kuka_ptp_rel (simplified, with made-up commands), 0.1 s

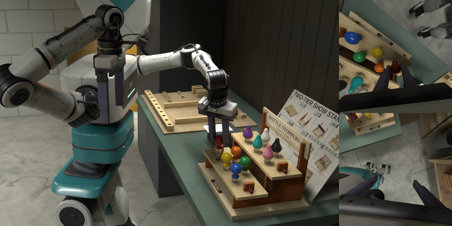R joints 28 121 28 121 150 -115 46, 179 -320 372, 0 0 -100, 0 -100 0, 128. L joints 106 -4 -97 70 98 -100 -40, 480 -15 161, 10 25 -96, -93 37 0, 36. Torso joints 386. Base. Camera 504 -1326 786, -15 92 -37, 99 17 2

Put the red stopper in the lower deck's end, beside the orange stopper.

L: PTP_REL {A1 -0.70, A2 0.13, A3 -0.35, A4 0.47, A5 -0.51, A6 0.56, A7 0.36}
L: GRIP(0.0)
